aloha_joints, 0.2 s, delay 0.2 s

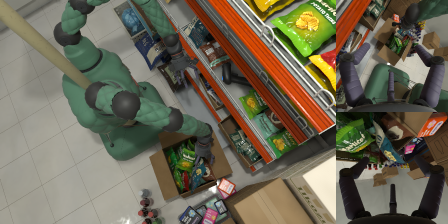R joints 50 46 60 47 94 -49 -29, 254 -556 378, -41 -43 -80, 82 -55 -12, 102. L joints -20 54 19 98 80 29 96, 410 -209 631, -12 -74 -67, -41 -58 71, 102. Torso joints 30. Camera 219 -735 1860, 2 34 -94, 85 -49 -17
[-0.348, 0.945, 0.328, 1.716, 1.397, 0.504, 1.676, 1.00, 0.866, 0.809, 1.041, 0.820, 1.636, -0.852, -0.508, 1.00, 0.030]

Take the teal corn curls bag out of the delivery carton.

[-0.347, 0.945, 0.328, 1.716, 1.396, 0.505, 1.676, 1.00, 0.970, 1.044, 0.924, 0.671, 1.571, -0.811, -0.562, 1.00, 0.030]
